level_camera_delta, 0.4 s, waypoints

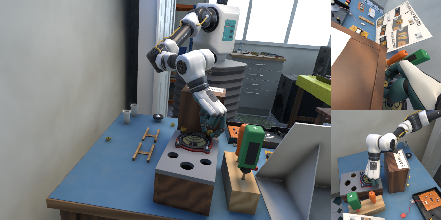R 164 319 654, -6 100 4, 81 8 -58, 17, tips 14 31 124, 24 65 126, 5 62 125, -10 41 56, -22 42 51. Base. Camera 456, 2 36 93, 100 -7 0

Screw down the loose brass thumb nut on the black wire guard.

R498500498500416500501t500499500i500499500m501502500r500499506l500499503 B500500500
